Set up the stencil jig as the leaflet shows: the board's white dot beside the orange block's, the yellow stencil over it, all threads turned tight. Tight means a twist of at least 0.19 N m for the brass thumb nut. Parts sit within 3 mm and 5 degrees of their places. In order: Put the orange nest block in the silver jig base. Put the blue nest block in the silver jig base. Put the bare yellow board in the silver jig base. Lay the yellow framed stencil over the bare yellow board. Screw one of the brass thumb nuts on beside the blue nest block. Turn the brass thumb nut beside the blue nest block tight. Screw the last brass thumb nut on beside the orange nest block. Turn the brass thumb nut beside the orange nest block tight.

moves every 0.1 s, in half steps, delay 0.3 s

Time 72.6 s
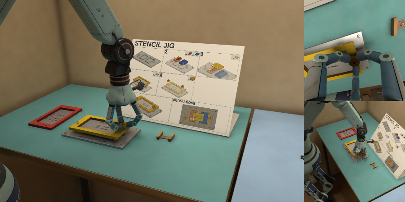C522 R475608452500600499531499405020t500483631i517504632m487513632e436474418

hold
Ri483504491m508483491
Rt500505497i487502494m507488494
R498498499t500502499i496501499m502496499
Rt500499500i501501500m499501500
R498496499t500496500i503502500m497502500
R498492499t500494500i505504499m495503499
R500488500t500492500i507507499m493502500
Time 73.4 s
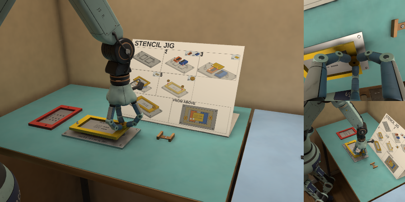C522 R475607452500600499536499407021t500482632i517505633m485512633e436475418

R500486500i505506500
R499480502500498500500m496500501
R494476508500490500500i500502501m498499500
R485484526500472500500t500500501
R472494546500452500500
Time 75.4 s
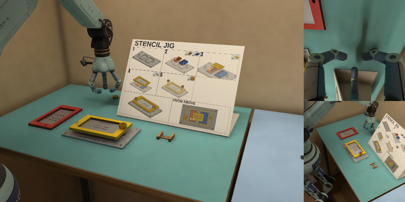C522 R453602523499600500572501570038t500473633i523514633m477514633e426492452

R511526519501478498500
R505514506503490500500
hold
R500500500500500500500
hold
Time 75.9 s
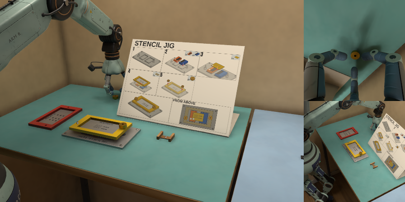C522 R459609535500600499537501593038t500473633i523514633m477514633e429510462

hold
hold
R500506500
R500514500
R500524500
R500530500
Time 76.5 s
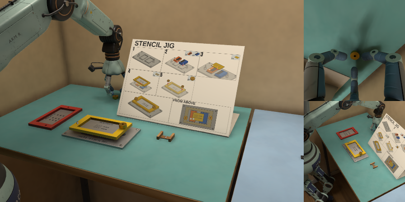C522 R459609535499600500537500593038t500473633i523514633m477514633e429510462

R500524500
R500516500t500506500i495497500m505497500
R500508500t500512500i489494500m510494500
R500504500t500512500i489494500m510494500
Rt500499499i498499499m502499499
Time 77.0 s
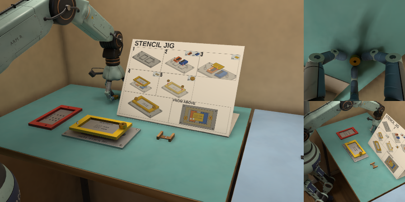C522 R459615535499600500537501593038t500473633i523513633m477514633e430513463

Rt500499497i497498496m503499496
Rt500502496i494496494m506497494
Rt500505497i492496494m507496495
Rt500505498i492496495m508496496
Ri492496496
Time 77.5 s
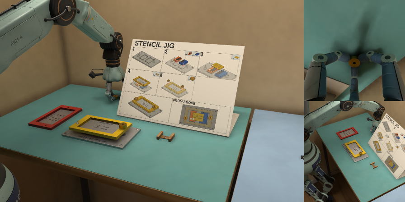C522 R459616535499600500537501593022t500480631i516509632m484509631e430514464

R500498500
R500492500
R498482499500498500500t500505498
R496460489500488500500
R493440477500474500500
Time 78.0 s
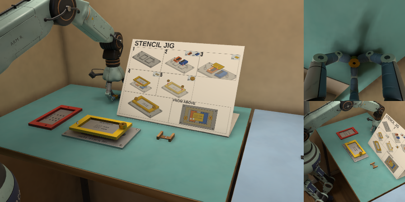C522 R459616535499600500537500593020t500481631i516508632m484509631e430514464

R487438455501452498500
R481450437501430498500
R476470426498416499500
R476488420498408499500
R477498419498408499500
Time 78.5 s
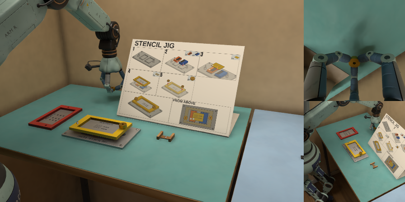C522 R457604528500600501511499599020t500482632i516509632m484509631e428502458

R476500416498406499500
R475500418497406500500
R474500419497406500500
R475500418498406499500
R475500418498406499500
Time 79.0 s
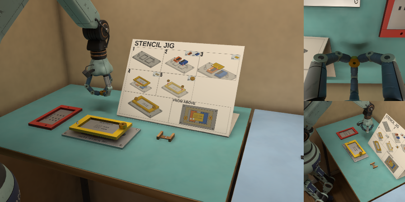C522 R450601507500600501432500574020t500482632i516509632m484509631e425485444

R477500419498408499500
R477502419497408500500
R475502418497406500500
R474500419498406499500
R477502424500412500500
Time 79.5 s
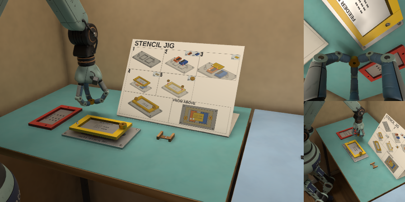C522 R443601485500600501400500496020t500482632i516509632m484509631e422474432

R478504430497420500500
R484510449497440500500
R492516468500462500500
R497514485500482500500
hold
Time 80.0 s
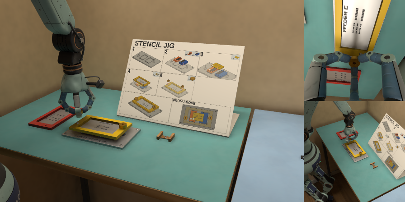C522 R437602464500600500434500425020t500482632i516509632m484509631e418467420

R500502500
hold
hold
hold
R500502500
R500508500497498500500
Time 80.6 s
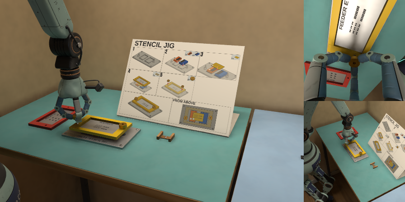C522 R436604461500600500443500418020t500482632i516509632m484509631e419467420

R501510498
R500510500500498500500t500505497m507497497
R500510500
R500510500
R500506500
hold
